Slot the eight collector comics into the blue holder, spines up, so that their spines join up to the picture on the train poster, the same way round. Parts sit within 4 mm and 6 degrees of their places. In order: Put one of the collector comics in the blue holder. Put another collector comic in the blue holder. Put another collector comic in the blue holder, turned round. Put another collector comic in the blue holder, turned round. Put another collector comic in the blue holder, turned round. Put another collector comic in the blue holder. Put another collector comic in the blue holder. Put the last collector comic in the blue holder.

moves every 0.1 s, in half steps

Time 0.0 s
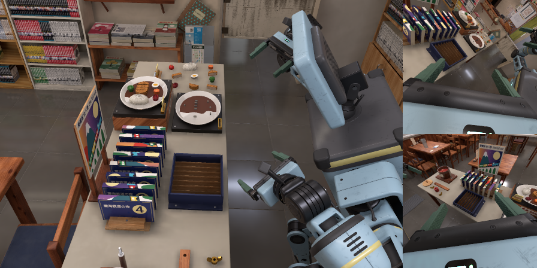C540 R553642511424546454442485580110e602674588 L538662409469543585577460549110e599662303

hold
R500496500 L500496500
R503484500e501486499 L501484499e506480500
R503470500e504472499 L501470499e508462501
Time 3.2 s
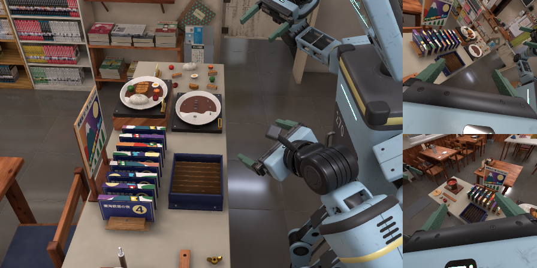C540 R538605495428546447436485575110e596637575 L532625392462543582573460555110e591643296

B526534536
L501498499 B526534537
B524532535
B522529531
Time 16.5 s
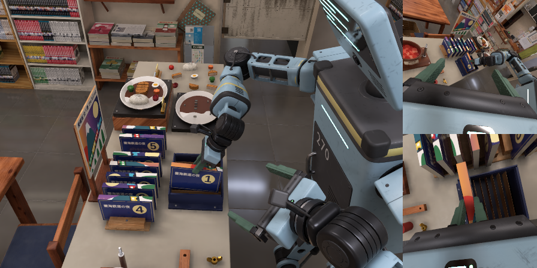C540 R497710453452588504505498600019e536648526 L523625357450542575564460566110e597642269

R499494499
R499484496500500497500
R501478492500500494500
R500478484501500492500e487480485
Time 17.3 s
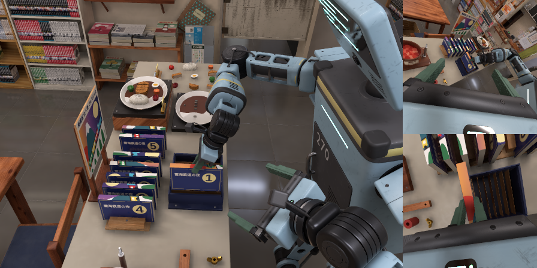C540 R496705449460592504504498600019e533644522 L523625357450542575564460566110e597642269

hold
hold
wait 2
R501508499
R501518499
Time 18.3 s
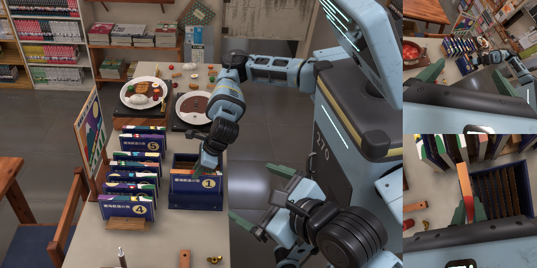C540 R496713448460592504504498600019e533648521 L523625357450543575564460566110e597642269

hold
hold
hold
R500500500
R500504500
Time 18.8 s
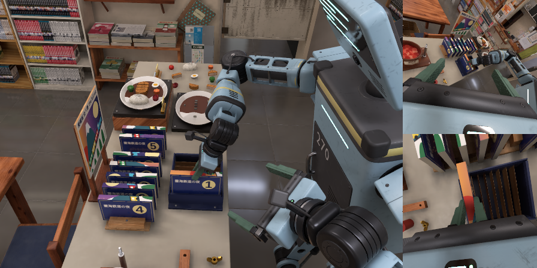C540 R496714448460592504504498600019e533649521 L523625357450542575564460566110e597642269

R500514500
R500522500
R501526499
R500524500
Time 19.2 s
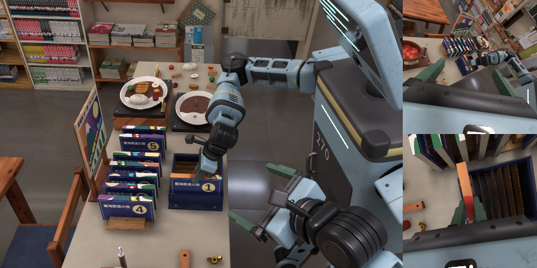C540 R496718448460592504504498600019e533651521 L523625357450542575564460566110e597642269

R500516500
R500508500500500500514
hold
R501502499
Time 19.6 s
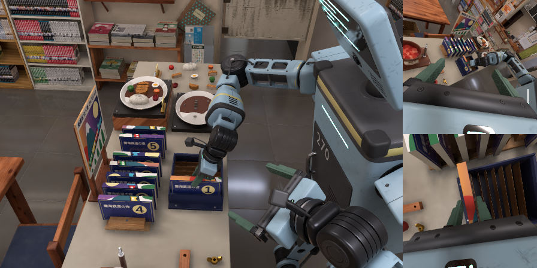C540 R496720448460592504504498600033e533652520 L523625357450542575564460566110e597642269

hold
hold
hold
hold
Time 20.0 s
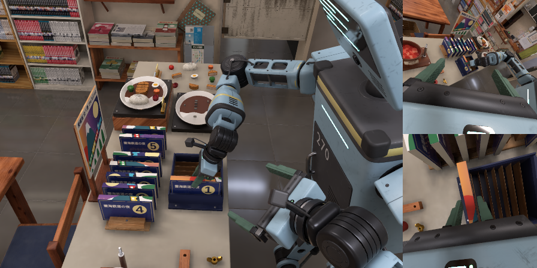C540 R496721448460592504504498600033e533652520 L523625357450542575564460566110e597642269

R500494500
R499486501e496486501
R498464504e497474505
R495446510
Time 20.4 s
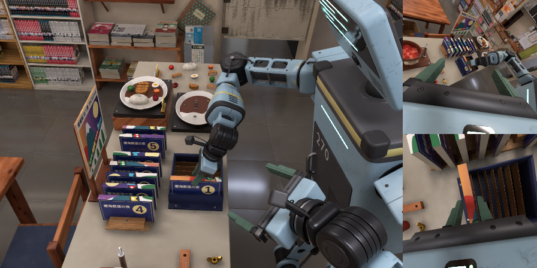C540 R496717449460592504504498600033e533650521 L523625357450543575564460566110e597643269

R480438526
R465446545
R448464565
R439484578
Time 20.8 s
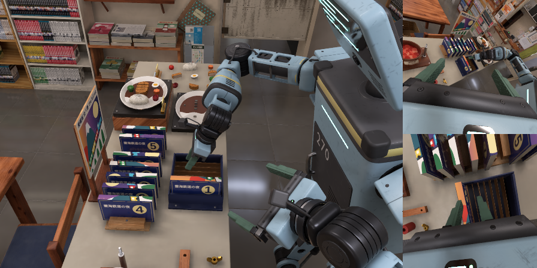C540 R489706458460592504504498600033e536643528 L523625357450542575564460566110e597642269

R434498588e533486543
R432500589500500503500e529488536
R432500589e527492530
R432500589e521496521
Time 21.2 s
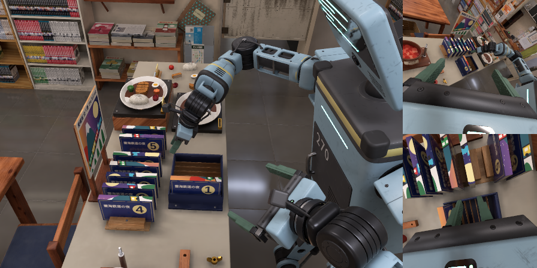C540 R475706477460591504504498600033e543641536 L523625357450542575564460566110e597643269

R429500589e516496515
R432502589
R432502589
R432500589500500503500
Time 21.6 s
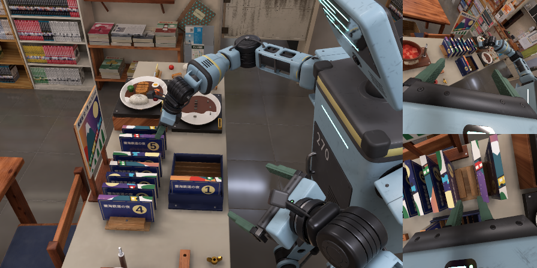C540 R460706497460592504504498600033e545641537 L523625357450542575564460566110e597642269

R432502587
R437506583
R448512568
R460514549
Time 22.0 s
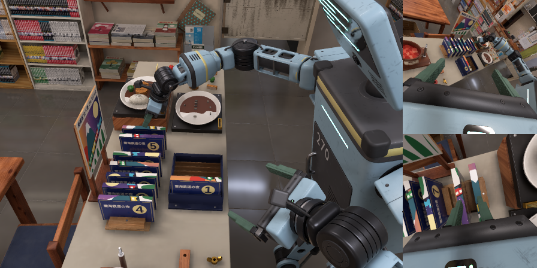C540 R447708514460591503504498600033e542643534 L523625357450543575564460566110e597642269

R477512528
R491508514
hold
hold
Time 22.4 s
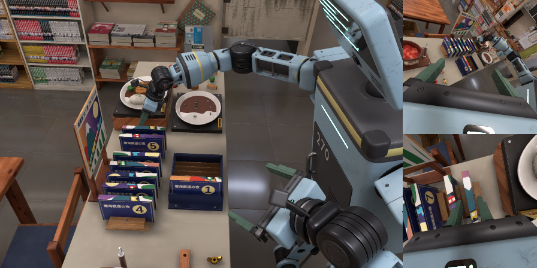C540 R444710518459591503504498600033e541644533 L523625357450542575564460566110e597642269

hold
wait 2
R499504499
R499512499499500501500
R500526500
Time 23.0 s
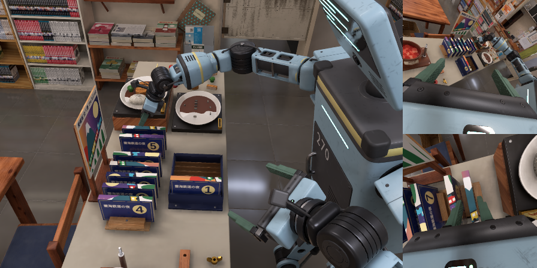C540 R444711518459591503504498600033e540645532 L523625357450542575564460566110e597642269

R499538501
R500544500
R500540500
R500528500
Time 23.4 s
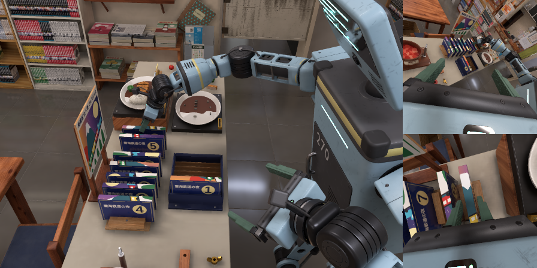C540 R444719518459591503504499600033e540649531 L523625357450542575564460566110e597642269

R499514499
hold
hold
R501500499500500500467
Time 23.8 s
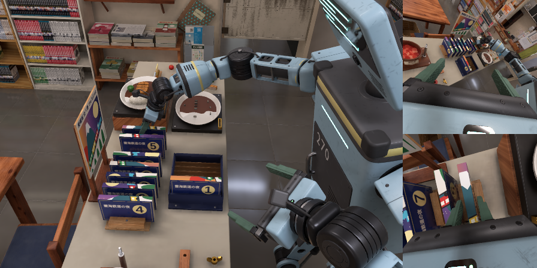C540 R444721518459591503504499600033e540649530 L523625357450542575564460566110e597642269

hold
hold
hold
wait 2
R499496501
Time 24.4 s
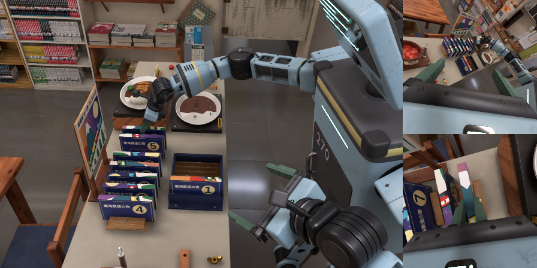C540 R444721518459591503504499600019e540649530 L523625357450542575564460566110e597642269

R499492501
R500474500
R501456499e502474509
R501430499e503464513
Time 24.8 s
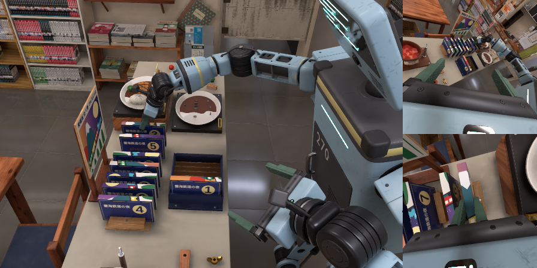C540 R444714518459591503504499600019e540647531 L523625357450542575564460566110e597642269

R503414497e506460516
R509406492
R515404484
R529418469
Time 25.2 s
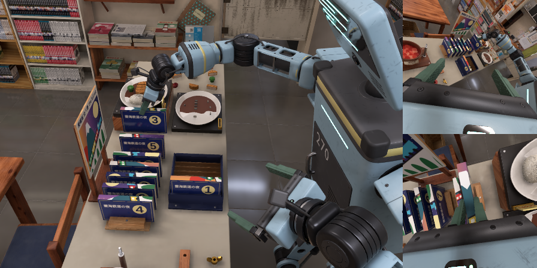C540 R446697516459591503504499600019e542638535 L523625357450542575564460566110e597642269

R544440453
R558462438
R567478428
R574490421
